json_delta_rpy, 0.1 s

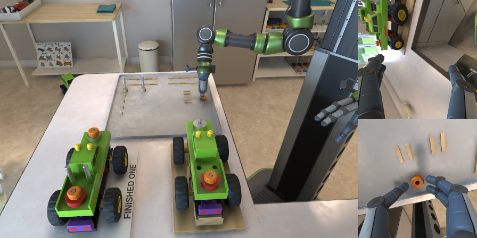R 291 -383 957, -2 -2 -100, -71 -70 3, 34, tips 0 -26 145, 12 25 146, -12 25 147. L 297 141 1100, 65 -24 -72, -68 25 -69, 126, tips 0 75 145, 12 -74 147, -12 -74 147. Base. Camera 965 287 1567, -49 -61 -63, -78 63 0

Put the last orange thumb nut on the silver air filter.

{"right": {"position": {"x": -0.7, "y": 0.6, "z": -3.1}}}
